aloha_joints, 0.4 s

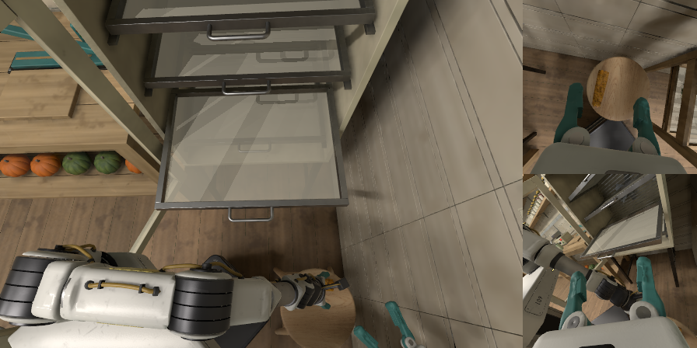R joints 54 45 14 103 -124 -91 -130, 417 -277 1023, 27 95 -14, 91 -30 -29, 72. L joints -51 77 -3 76 -31 -4 -147, 419 -225 718, 33 -38 -87, -76 -65 -1, 72. Torso joints 676. Camera 334 -84 1583, 24 28 -93, 70 -71 -4
[-0.886, 1.352, -0.060, 1.331, -0.538, -0.077, -2.571, 1.00, 0.949, 0.791, 0.242, 1.791, -2.161, -1.591, -2.270, 1.00, 0.676]

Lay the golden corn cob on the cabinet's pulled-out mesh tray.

[-0.886, 1.336, -0.059, 1.345, -0.536, -0.076, -2.575, 1.00, 0.955, 0.780, 0.248, 1.797, -2.162, -1.592, -2.263, 1.00, 0.634]
